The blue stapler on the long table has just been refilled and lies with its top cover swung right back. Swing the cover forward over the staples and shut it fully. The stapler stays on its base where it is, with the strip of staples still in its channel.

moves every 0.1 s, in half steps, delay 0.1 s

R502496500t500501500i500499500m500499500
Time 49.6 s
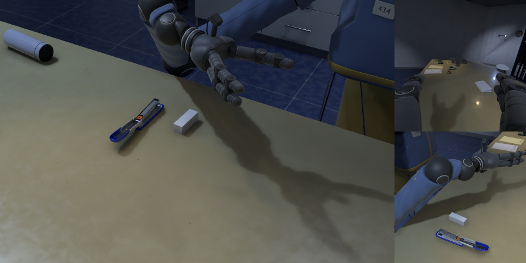C537 R536641488574507433433497426152t500408677i515590678m485590678e492706626

R498496504494502506500t500509500i500491500m500491500
R494496508486502514500t500512500i500488500m500488500
R484494514472504524500t500511499i500489499m500489499
R476492518460506536500t500508499i500490499m500490499
R470492524453510547500t500506500i500489500m500489500
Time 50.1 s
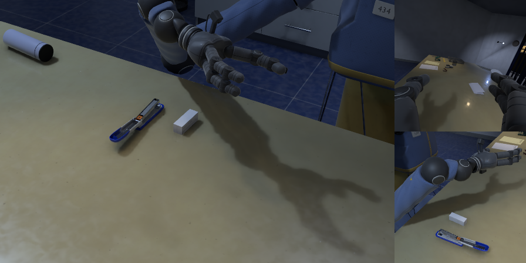C537 R533641490571507430433476430132t500421677i515576678m485576678e491706630

R468492524449510553500t500506500i500488500m500488500
R466494524449510557500t500506500i500488500m500488500
R464492524451510559500t500507500i500488500m500488500
R466492526453510561500t500508500i500495500m500495500
R466494526455512563500t500509500i500495500m500495500
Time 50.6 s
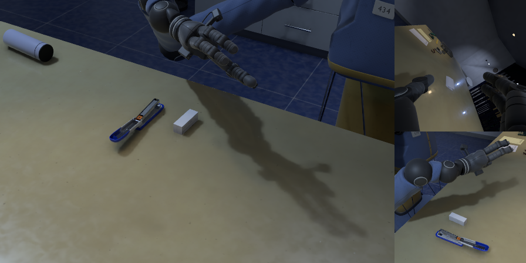C537 R522639497560506420462414465102t500433677i515558678m485558678e487702650

R464494524457512565500t500509500i500496500m500496500
R466496524459510565500t500509500
R466496524461510566500t500505500i500493500m500493500
R464496524463510568500t500501500i500499500m500499500
R466496524467510572500t500501500
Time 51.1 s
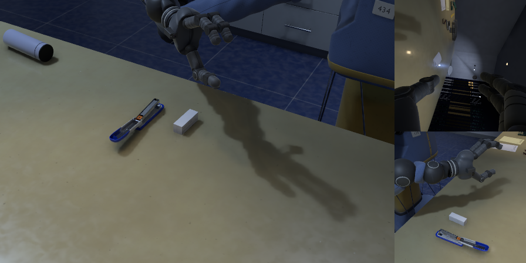C537 R512639502549506413514401501086t500443677i515552678m485552678e486697664

R466496524469508572500t500507500i500495500m500495500
R464496524471508572500t500502500i500501500m500501500
R464500524475508574500
R466500524477506576500
R466500522479504576500
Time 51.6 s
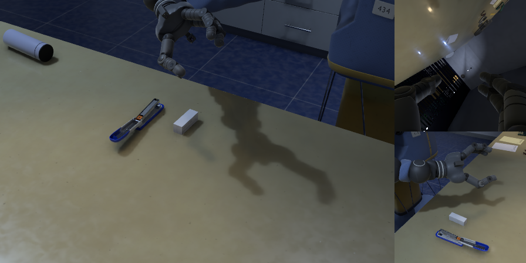C537 R500639510535512407579443522085t500446677i515553678m485553678e484682684

R466502522483504578500
R466502522487502578500
R466502522489500578500
R464506520493500578500
R464508520495498578500
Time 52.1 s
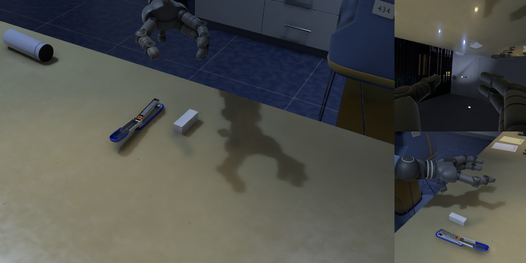C537 R490641515523520405596508525085t500445677i515553678m485553678e483668695

R466508520499496580500
R468510518501494580500
R468510518505490580500
R468514518509488578500
R468514516511488576500
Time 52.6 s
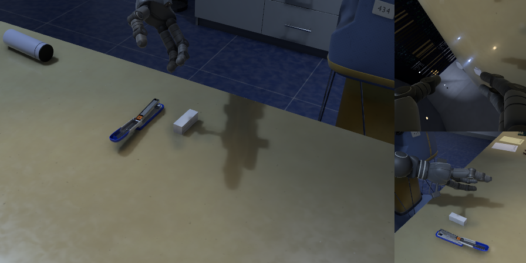C537 R479646521509535407557575533085t500445677i515553678m485553678e483648705

R470520514513486576500
R472520514517482574500
R472524514521480574500
R474526510523478574500
R476528508525476570500
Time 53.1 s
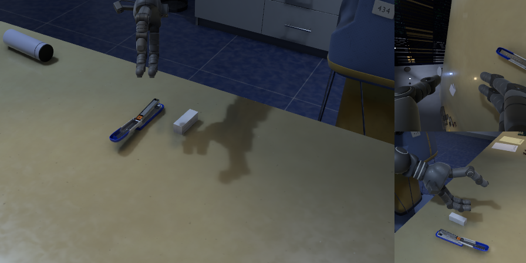C537 R470653525495550414489585551085t500445677i515553678m485553678e482628706

R478530508529472568500e504384484
R482534506531470566500
R484536504533468562500
R486534502535466560500
R490536500537464558500
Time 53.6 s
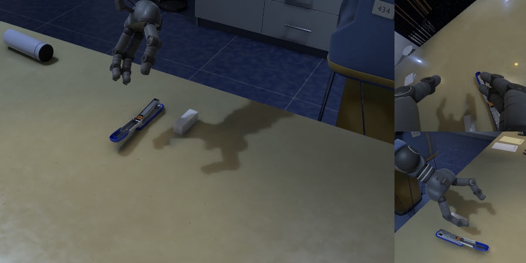C537 R464663527484565426434549558085t500445677i515553678m485553678e484600700

R492538498539462554500
R494540496541460552500e515396410
R496536496539462544500e513416412
R498528496532468534500
R500518498524476522500
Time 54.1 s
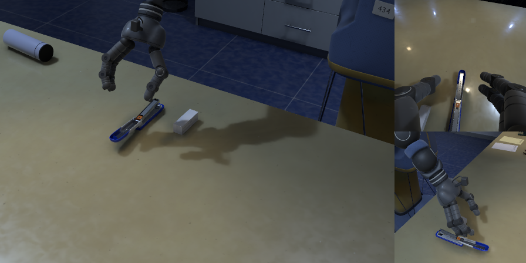C537 R461675526473579446406489532085t500445677i515553678m485553678e489565674

R502512500516484514500
R502506500508492508500
hold
R504496500502500500500
hold
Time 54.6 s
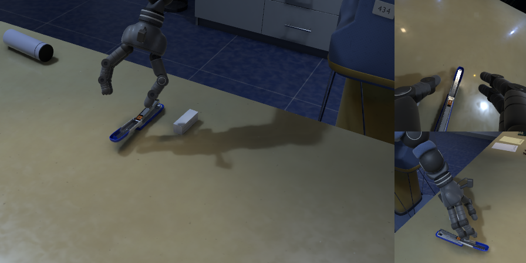C537 R461677526471582450405481523085t500445677i515553678m485553678e491561668

R502496500500500500500
hold
hold
hold
R504496502
R506494502
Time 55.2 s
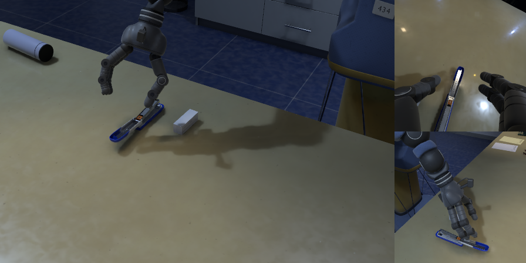C537 R461677526472582450405481523085t500445677i515553678m485553678e491561668

R504492502
hold
hold
hold
R496518488t500507500i500492500m500492500
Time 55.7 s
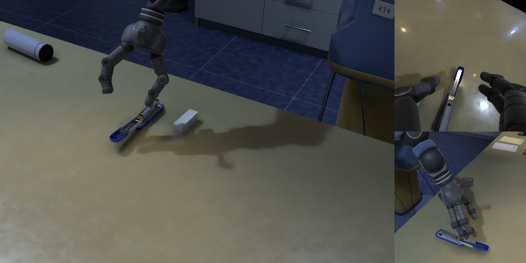C537 R461677526472582450405481523085t500445677i515553678m485553678e491560668

R488542474t500512500i500488500m500488500
R480562462t500512500i500488500m500488500
R477570458t500512500i500488500m500488500
R480564460t500512500i500488500m500488500
R484550468t500512500i500488500m500488500
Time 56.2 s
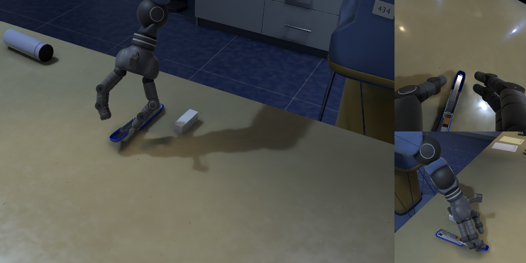C537 R455693516472582451405481523051t500463677i515537678m485537678e486565652

R490532480t500513500i500488500m500488500
R494518488t500512500i500488500m500488500
R500506494t500503499i500498499m500498499
Rt500505498i500496499m500496499
Rt500501500i500499500m500499500
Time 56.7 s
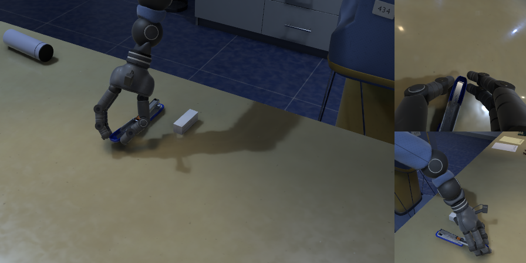C537 R453699513472582450405481523026t500475676i515524678m485524678e485568647

Rt500504500i500497500m500497500
Ri500497500m500497500
Rt500503499
R502494500t500503499m500496499
R502486502i500499500
R502472504498502500500t500503499e498504516
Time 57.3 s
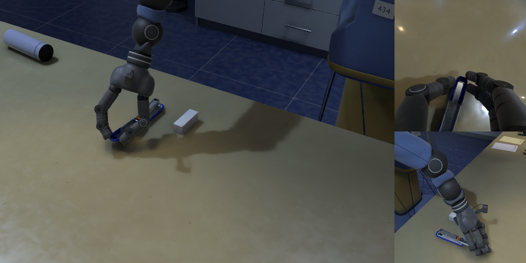C537 R453699513471582450405481523021t500478676i515521677m485523678e485568647

R506456510
R510446516
R514444524
R518446530
R520452536
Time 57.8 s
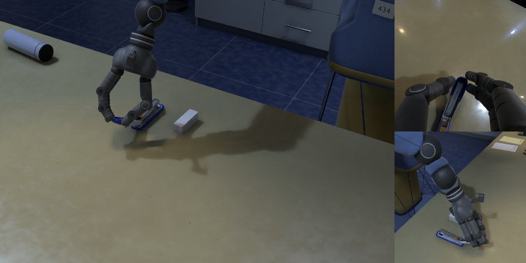C537 R456687517471581450405481524020t500479676i515520677m485523678e487564656

R522458540
R527464544
R527470548
R529480552e505514558
R531488554e503520560
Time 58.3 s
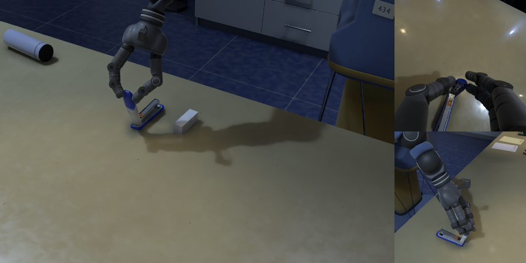C537 R462677531471581449405481524020t500479676i515520677m485523678e491563674

R531494554e503524558
R529502552e503526554
R529512552e501532552
R529518550e501532548
R527526546e497538544
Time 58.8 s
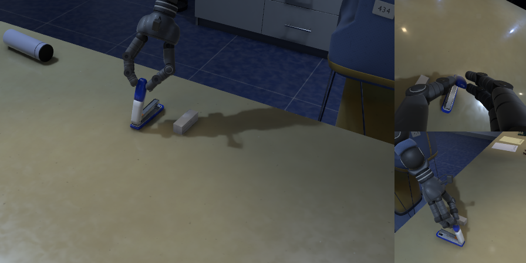C537 R469679544471581449405481524020t500479676i515520677m485523678e492568687

R525534544
R520540538
R520546532
R516548524
R512550520
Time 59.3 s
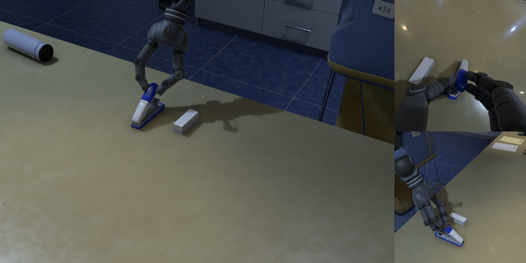C537 R475692555471581450405481524020t500479676i515520677m485523678e490580698

R506538512
R504524506
R504510502
hold
hold
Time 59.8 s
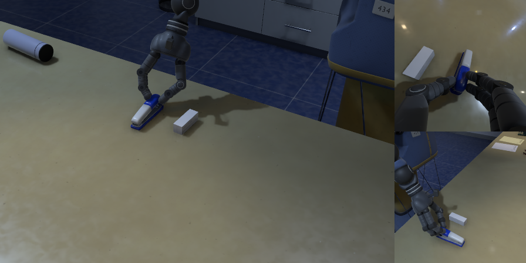C537 R476698556471581450405481524020t500479676i515521678m485523678e489584699

Rt500501500m500498500
R502496500t500499500i500499500m500499500
R502494500t500499500i500502500m500502500
R502492500t500497500i500504500m500503500
Rt500496500i500505500m500505500
R502490500t500492500i500508500m500508500
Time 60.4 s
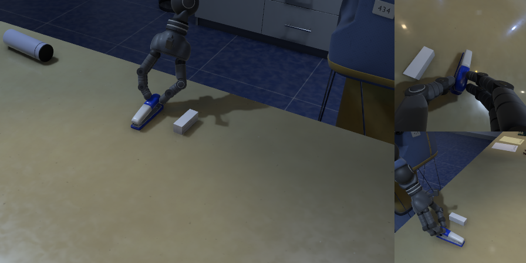C537 R476698556471582450405481524024t500477676i515522678m485524678e489584699

R502474500t500484500i500515500m500515500
R502454498t500478500i500522500m500521500
R500428492t500474500i500526500m500525500
R498410488t500473500i500527500m500527500
R496408486t500480500i500521500
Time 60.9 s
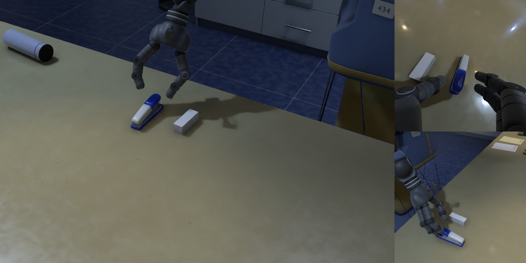C537 R475688556471582450405481524072t500452677i515546678m485547679e492578700

R494418484
R494442486
R498462492
R500482496
R500492498500500502500
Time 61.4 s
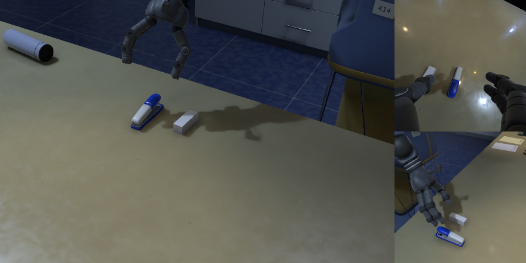C537 R474670552471582450405481524111t500432677i515566678m485566678e497566699

R502496500
hold
hold
hold
hold
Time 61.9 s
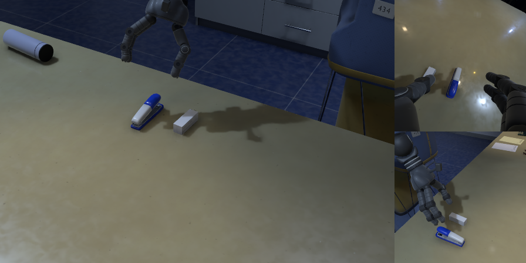C537 R473670552471582450405480524111t500432677i515566678m485566678e497566698

hold
hold
hold
hold
hold
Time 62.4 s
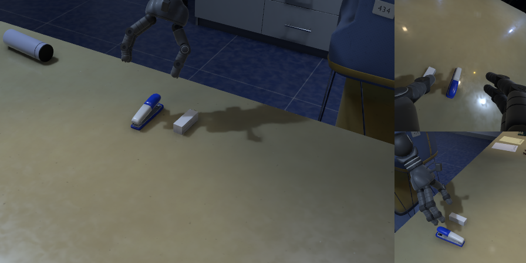C537 R473670552471582450405480524111t500432677i515566678m485566678e497566698

done
